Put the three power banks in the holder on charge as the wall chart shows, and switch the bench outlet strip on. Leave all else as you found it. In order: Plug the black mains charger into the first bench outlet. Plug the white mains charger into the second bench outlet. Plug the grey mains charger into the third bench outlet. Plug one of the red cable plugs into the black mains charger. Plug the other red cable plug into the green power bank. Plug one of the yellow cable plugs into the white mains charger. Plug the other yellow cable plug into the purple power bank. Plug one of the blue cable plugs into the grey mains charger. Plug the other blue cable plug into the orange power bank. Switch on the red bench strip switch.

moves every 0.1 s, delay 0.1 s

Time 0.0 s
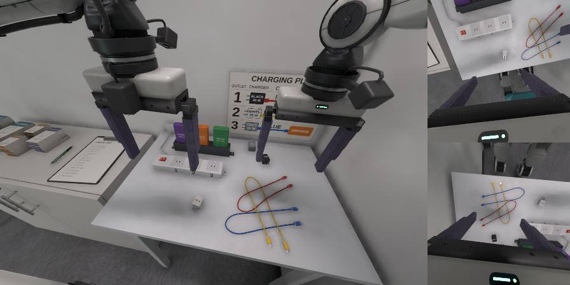C540 R546567311500600500403500523128e585479250 L474557303500600500597500477128e400503294 E514540

hold
B496500500
B485500499
B470500499
B457500498
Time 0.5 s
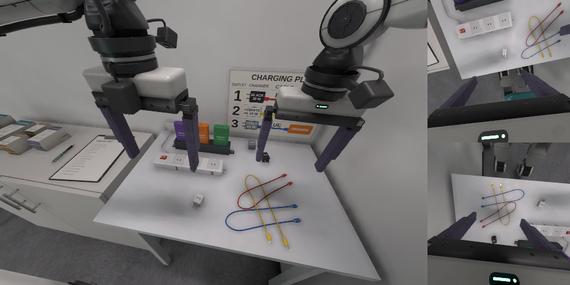C540 R546568310500600500403500523128e585478251 L474557303500600500597500477128e400503294 E514540

B447500498
B442500498
B441500498
B445500498
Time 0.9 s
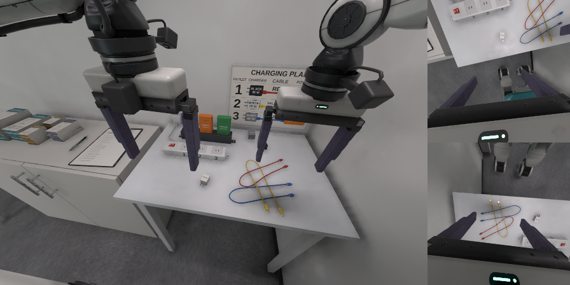C540 R546568311500600500403500523128e586479253 L474557303500600500597500477128e401503297 E514540

B453500498
B464500498
B478500499
B492500500
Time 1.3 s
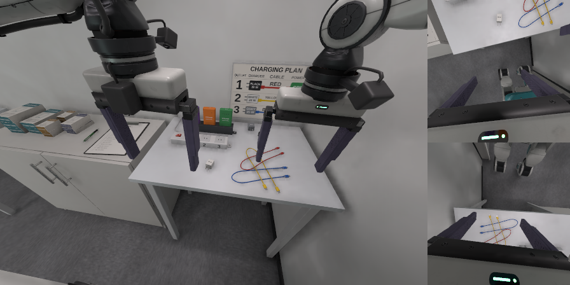C539 R546567311500600500403500523128e585479252 L474557303500600500597500477128e401503296 E514540

hold
B500500500
B498500499
B496500499
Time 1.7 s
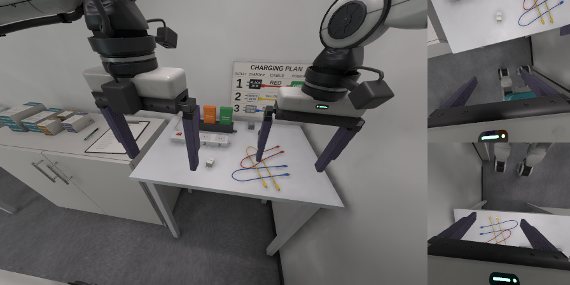C540 R546568311500600500403500523128e585478250 L474557303500600500597500477128e400503293 E514540

B495500500
B494500500
B494500500
B493500500
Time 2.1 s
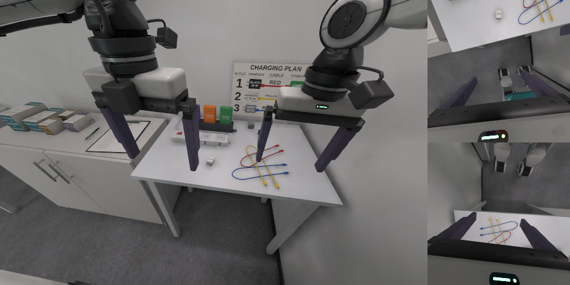C540 R546568311500600500403500523128e585479250 L474557303500600500597500477128e400503294 E514540

B493500500
B492500500
B491500499
B491500499
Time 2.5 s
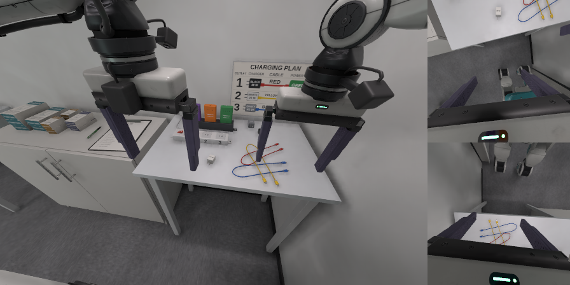C540 R546568311500600500403500523128e585479250 L474557303500600500597500477128e400503294 E514540

B491500500
B490500500
B489500500
B489500499
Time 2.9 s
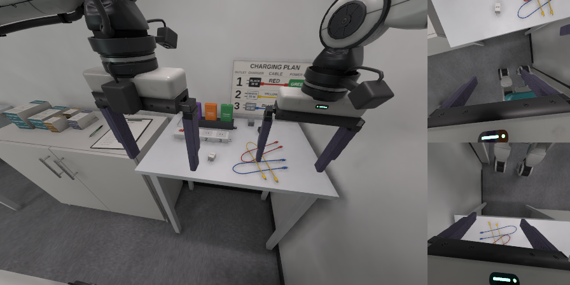C540 R546568311500600500403500523128e585479251 L474557303500600500597500477128e400503294 E514540

B490500499
B490500500
B489500500
B489500499
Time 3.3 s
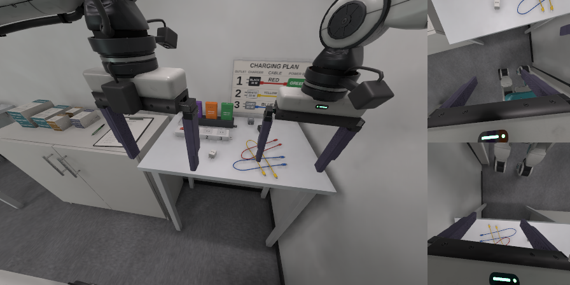C540 R546568311500600500403500523128e585479250 L474557303500600500597500477128e400503294 E514540

B490500499
B490500500
B490500500
B491500500
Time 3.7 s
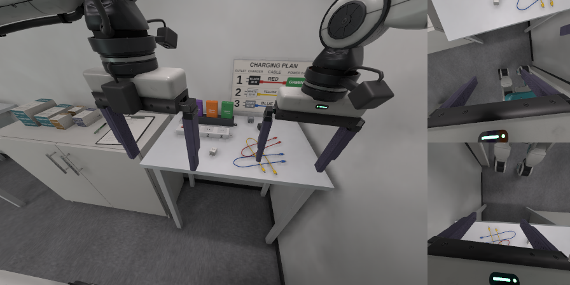C540 R546568311500600500403500523128e585479250 L474557303500600500597500477128e400503294 E514540

B491500500
B492500499
B492500499
B493500500
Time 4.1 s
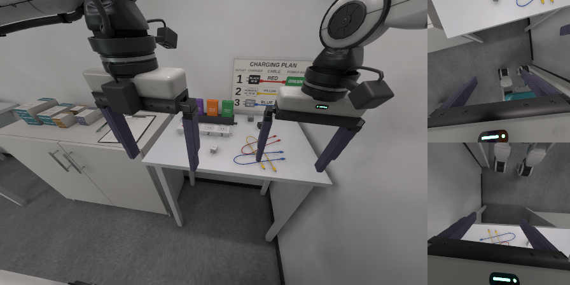C540 R546567311500600500403500523128e585479251 L474557303500600500597500477128e400503294 E514540

B494500500
B495500500
B495500500
B496500500
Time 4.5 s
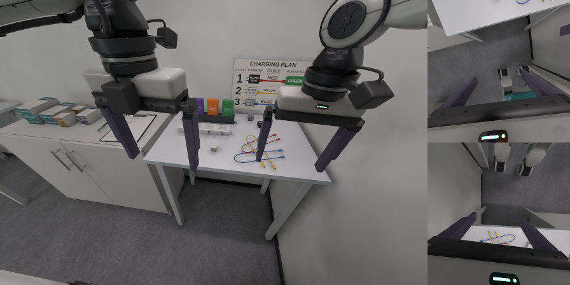C540 R546568311500600500403500523128e585479250 L474557303500600500597500477128e400503294 E514540

B497500500
hold
hold
hold
hold
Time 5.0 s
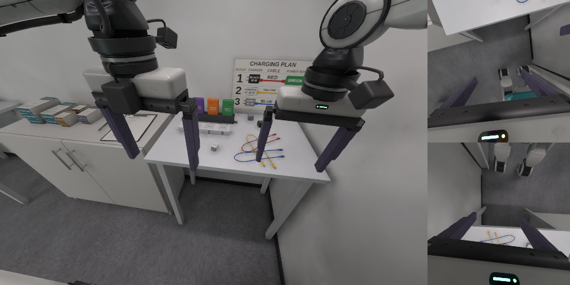C540 R546567311500600500403500523128e585479250 L474557303500600500597500477128e400503294 E514540

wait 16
E494498
E476492
E449482
E419472
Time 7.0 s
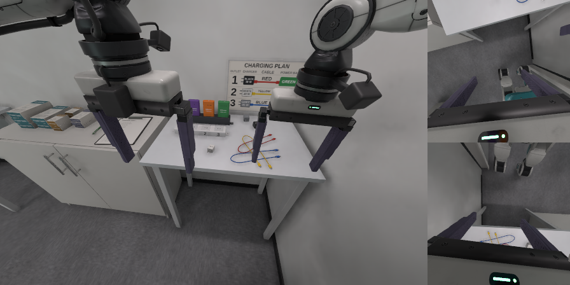C539 R541568313500600500402500518128e584479254 L470557301500600500598500482128e397503288 E511539

E390462
E367454
E350448
E341445
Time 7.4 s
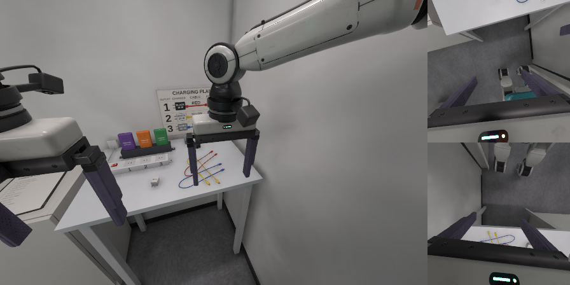C529 R498571321500600500404500471128e562483289 L440561278500600500596500529128e381507232 E483529

E340445
E348448
E364453
E387461
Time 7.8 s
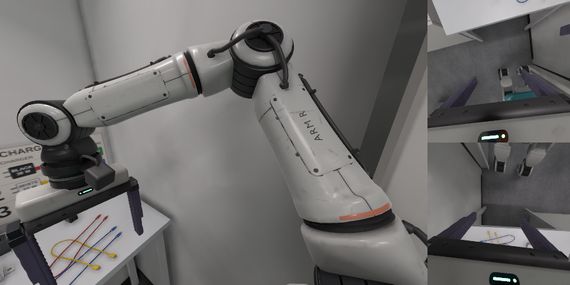C515 R440577298500600500445500417128e510488314 L422566228500600500555500583128e406512155 E444515

E415471
E448482
hold
hold
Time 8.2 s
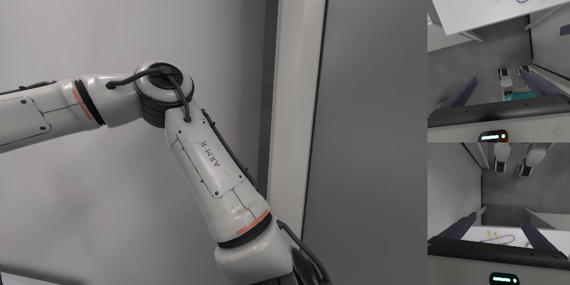C508 R419579272500600500477500403128e479491312 L427569200500600500522500597128e437515127 E423508

hold
hold
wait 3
E513508
E540523
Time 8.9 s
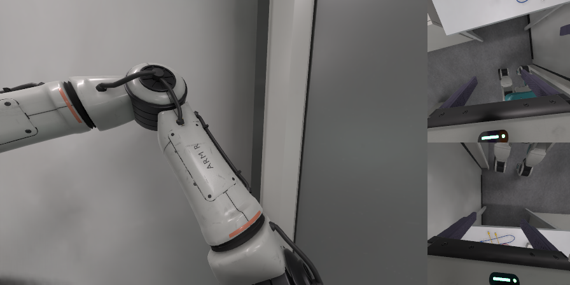C508 R418580271500600500479500402128e478491312 L428569199500600500521500598128e439515126 E422508

E574542
E604558
E621568
E622569
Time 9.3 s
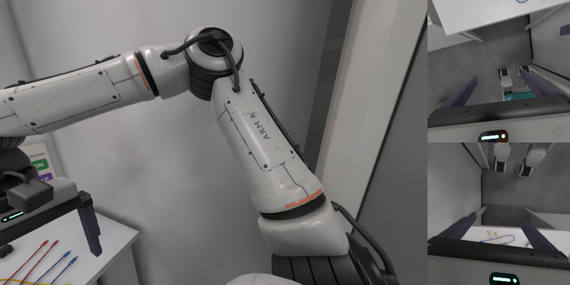C518 R436576295500600500449500414128e505487314 L422565224500600500551500586128e409511151 E441518

E607561
E577544
hold
hold
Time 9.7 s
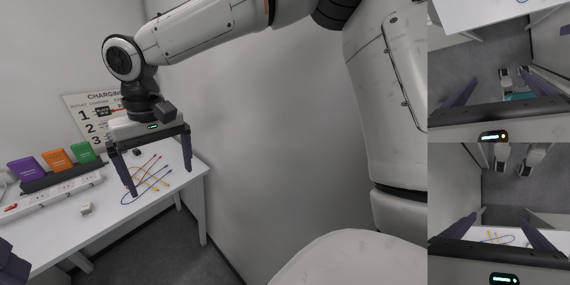C533 R471570317500600500417500444128e542481305 L428559258500600500583500556128e385505197 E466533

hold
hold
hold
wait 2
B500500502
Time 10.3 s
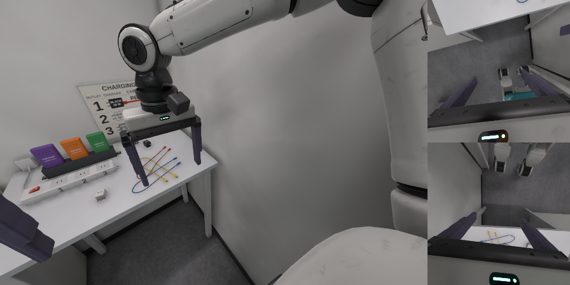C534 R474570318500600500415500447128e545481303 L429559261500600500585500553128e384505202 E468534

B500500511
B500500524
B500500536
R499500499 L499500499 B500500547
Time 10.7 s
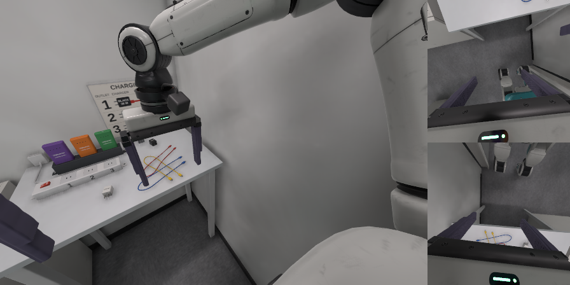C534 R474570318500600500415500447128e546481303 L429559261500600500585500553128e384505204 E468534

B500500557
R499500500 B500500566
R499500500 B500500571
L500500499 B500500574
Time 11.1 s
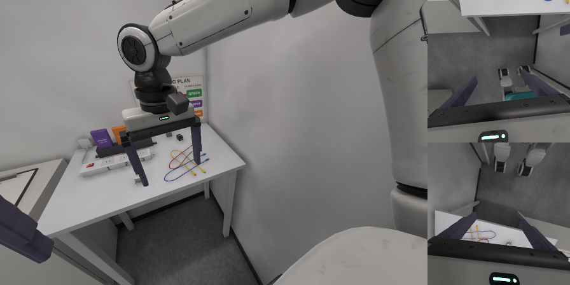C534 R474570318500600500415500447128e547481302 L429559261500600500585500553128e384505205 E468534

B500500574
B500500573
L500500500 B500500569
B500500563
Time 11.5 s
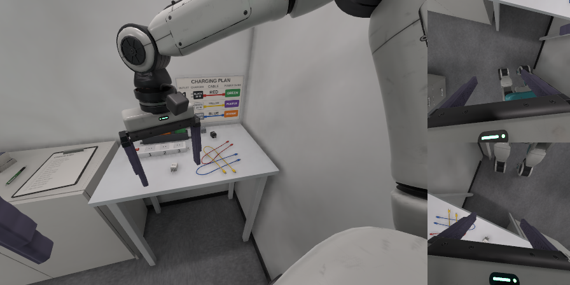C534 R474570318500600500415500447128e547481302 L429559260500600500585500553128e384505205 E468534

B500500554
B500500544
B500500532
R501500500 L501500501 B500500520
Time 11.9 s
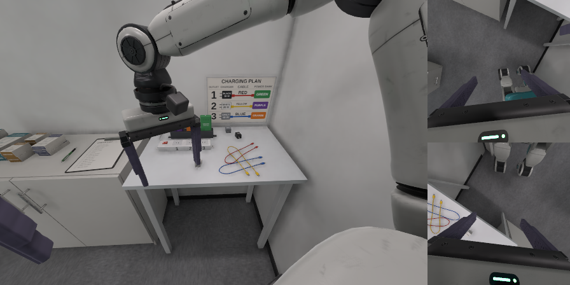C534 R474570318500600500415500447128e545481303 L429559260500600500585500553128e384505203 E468534

B501500508
R501500501 B507500501
L500500501 B517500499
B530500500
